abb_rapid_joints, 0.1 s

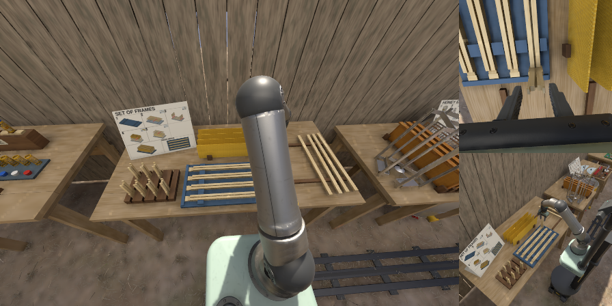R joints -20 38 -43 106 34 49 50, 529 -107 148, 0 0 -100, 100 0 0, 41. Torso joints 572. Base. Camera 9 145 761, 64 -4 -77, -6 -100 0
MoveAbsJ [-20.1,38.4,-42.8,106.3,34.0,48.6,50.1], vmax, fine, tool0;
g_MoveTo 41.4;
Set_torso [571.7];
Set_base [0.0,0.0,0.0];

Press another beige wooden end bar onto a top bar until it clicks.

MoveAbsJ [-26.5,34.3,-45.1,108.6,31.2,50.0,55.4], vmax, fine, tool0;
Set_base [0.0,-0.1,0.0];
